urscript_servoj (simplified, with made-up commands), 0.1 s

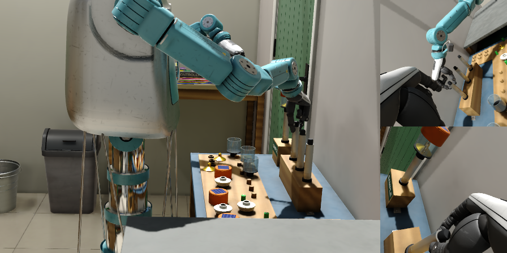R joints 59 -1 -70 65 37 -57 23, 521 100 941, 0 -1 -100, 76 65 -1, 7, tips 16 31 123, 17 61 125, 7 45 63. L joints -12 44 25 130 85 -75 -33, 343 293 1063, 17 -20 -97, -60 75 -26, 72, tips 15 12 123, 15 -105 124, 6 -44 74. Torso joints 412. Base. Camera 134 -1652 1404, 3 97 -26, 100 -2 3
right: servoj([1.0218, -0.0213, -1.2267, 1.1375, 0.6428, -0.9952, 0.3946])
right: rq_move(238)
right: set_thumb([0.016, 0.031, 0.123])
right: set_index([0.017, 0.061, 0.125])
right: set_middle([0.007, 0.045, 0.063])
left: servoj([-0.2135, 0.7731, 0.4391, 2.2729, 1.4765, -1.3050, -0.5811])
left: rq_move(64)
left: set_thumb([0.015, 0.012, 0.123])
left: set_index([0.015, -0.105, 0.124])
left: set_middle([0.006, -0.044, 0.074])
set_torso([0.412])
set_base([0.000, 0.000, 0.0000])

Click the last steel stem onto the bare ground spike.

right: servoj([1.0021, -0.0245, -1.2353, 1.1068, 0.6359, -0.9678, 0.3840])
right: rq_move(255)
right: set_thumb([0.019, 0.057, 0.113])
right: set_index([0.020, 0.035, 0.114])
left: servoj([-0.2106, 0.7744, 0.4368, 2.2708, 1.4767, -1.3050, -0.5801])
left: set_index([0.016, -0.106, 0.124])
left: set_middle([0.006, -0.043, 0.074])
set_base([0.000, 0.000, 0.0001])
